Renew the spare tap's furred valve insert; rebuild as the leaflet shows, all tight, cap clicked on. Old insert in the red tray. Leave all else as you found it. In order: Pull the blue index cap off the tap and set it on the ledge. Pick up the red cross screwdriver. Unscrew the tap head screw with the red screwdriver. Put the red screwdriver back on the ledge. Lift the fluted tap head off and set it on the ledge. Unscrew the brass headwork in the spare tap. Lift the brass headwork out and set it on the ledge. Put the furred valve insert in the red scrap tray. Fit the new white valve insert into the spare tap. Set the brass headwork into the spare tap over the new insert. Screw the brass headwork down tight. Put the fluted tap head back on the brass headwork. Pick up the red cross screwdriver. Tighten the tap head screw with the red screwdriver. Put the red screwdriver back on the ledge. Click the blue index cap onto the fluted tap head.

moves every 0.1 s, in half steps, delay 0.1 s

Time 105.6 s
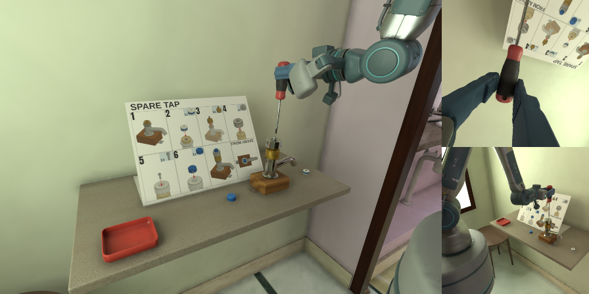C521 R537506407445514582417496445031e577409322

R498494508500566500500
R497494508502566501500
R498494510502568500500
R499496510502570500500
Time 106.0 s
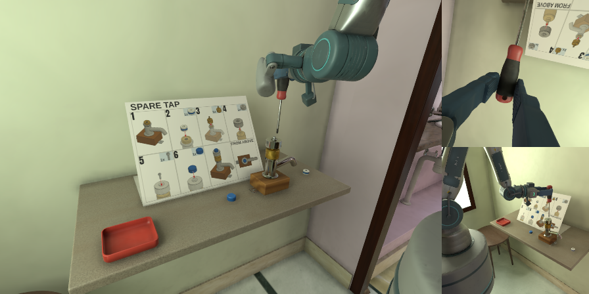C521 R538505409489514598401496489031e561408316

R500494508502572500500
R501494508502576500500
R502496508501582502500
R505498507501586502500
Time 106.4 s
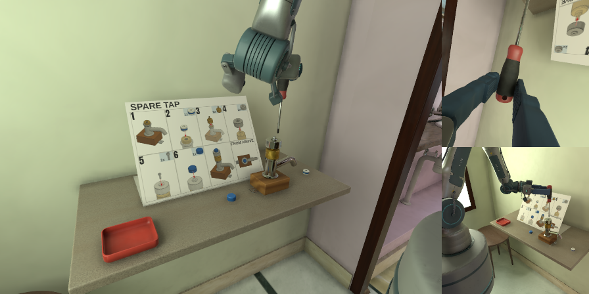C521 R539505412541514590409497541031e544413317

R506498506501586502500
R510496505502586499500
R509496502501582498500
R510498499500572500500
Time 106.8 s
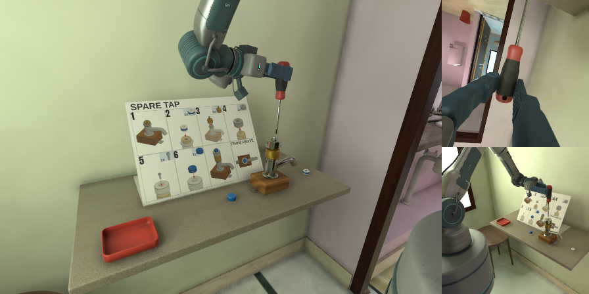C521 R541505413586514550450497587031e530427327

R510498498500558500500
R509498497502538499500
R507498497502522498500
hold
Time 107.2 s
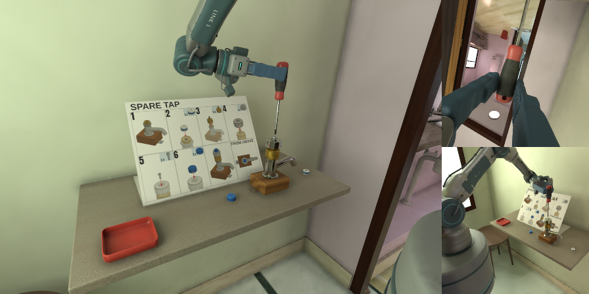C521 R542505413598514515485497599031e526442340

hold
hold
hold
hold
hold
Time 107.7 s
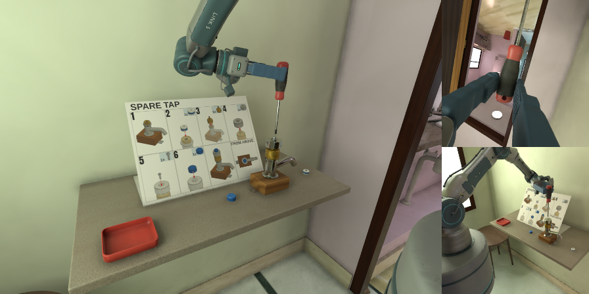C521 R542505413598514513487496599031e526444341

R504502498500500502500
R506506500502500504500
R506508500502500504500
R504508498
R502508496
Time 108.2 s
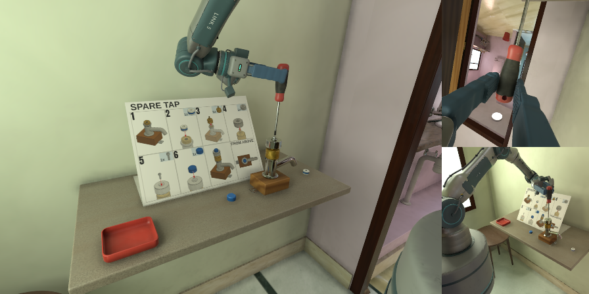C521 R543507413598516513487495599031e526444341

R500506498
R500504498500494500500
R500504500500484500500
R498504500500468500500
